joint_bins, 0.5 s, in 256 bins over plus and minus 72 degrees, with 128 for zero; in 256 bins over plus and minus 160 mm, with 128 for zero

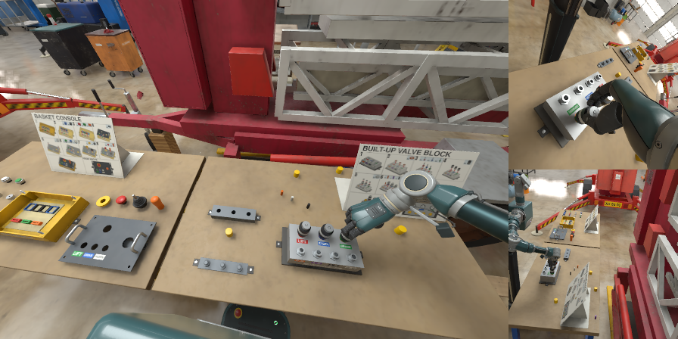R joints 81 72 -102 99 123 -73 -102, 393 -270 145, 1 1 -100, -47 88 1, 20, tips 19 31 123, 24 64 125, 6 68 126, -10 40 62, -22 40 56. Torso joints 829. Base. Camera 127 9 697, 64 13 -75, 19 -98 0

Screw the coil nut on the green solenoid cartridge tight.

128 124 128 126 126 120 118 93 129 128 128 127 129 128 128 129 128 128 128 129 128 128 130 129 128 128 128
